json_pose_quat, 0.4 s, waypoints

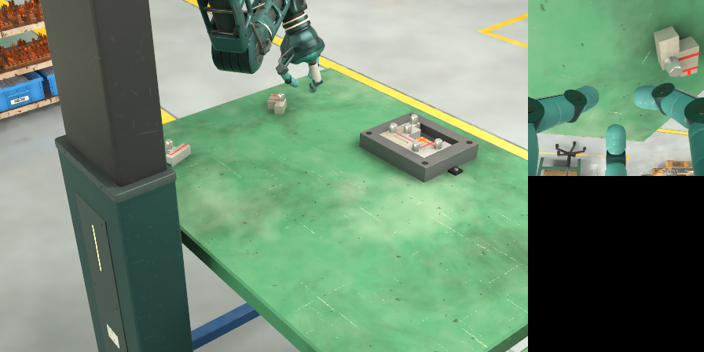R 478 208 93, 30 21 -93, 12 96 26, 35, tips 0 -26 153, 22 13 153, -22 13 153. Base. Camera -535 -999 806, 50 69 -53, 80 -60 -2
{"arm": {"position": [0.478, 0.208, 0.093], "rotation": [0.143, 0.078, 0.979, 0.121], "gripper": 0.035, "thumb": [0.000, -0.026, 0.153], "index": [0.022, 0.013, 0.153], "middle": [-0.022, 0.013, 0.153]}, "base": [0.000, 0.000, 0.000]}

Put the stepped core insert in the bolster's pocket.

{"arm": {"position": [0.458, 0.269, 0.081], "rotation": [0.010, -0.126, 0.992, 0.012], "thumb": [0.000, -0.025, 0.152]}}
